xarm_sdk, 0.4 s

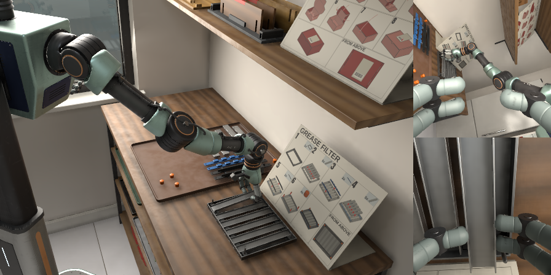R 364 -664 25, 4 -1 -100, 68 73 2, 23, tips 0 -21 130, 12 19 130, -12 19 130. L 355 46 359, 6 -100 -2, -38 -4 92, 33, tips 0 26 129, 12 -24 130, -12 -25 131. Base. Camera -721 -909 974, 79 31 -53, 38 -93 2
right.set_servo_cartesian([363.9, -663.7, 24.9, 178.7, 2.3, 136.7])
right.set_gripper_position(156)
right.move_thumb(0.0, -21.3, 129.8)
right.move_index(11.5, 18.9, 130.4)
right.move_middle(-11.5, 18.8, 130.1)
left.set_servo_cartesian([355.5, 46.4, 358.9, 91.1, -22.7, 2.8])
left.set_gripper_position(225)
left.move_thumb(0.0, 26.1, 129.2)
left.move_index(11.5, -24.3, 130.4)
left.move_middle(-11.5, -24.6, 130.5)
base.move(0.0, 0.0, 0.0)

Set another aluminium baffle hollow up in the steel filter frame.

right.set_servo_cartesian([361.5, -664.0, 17.1, 179.2, 1.2, 136.3])
right.set_gripper_position(55)
right.move_thumb(0.0, -13.9, 126.8)
right.move_index(11.5, 12.6, 128.0)
right.move_middle(-11.5, 12.4, 127.8)
left.set_servo_cartesian([355.6, 46.4, 359.0, 91.1, -22.7, 2.8])
left.move_thumb(0.0, 26.0, 129.2)
left.move_index(11.5, -23.7, 130.3)
left.move_middle(-11.5, -24.7, 130.5)
base.move(-0.1, -0.1, 0.0)
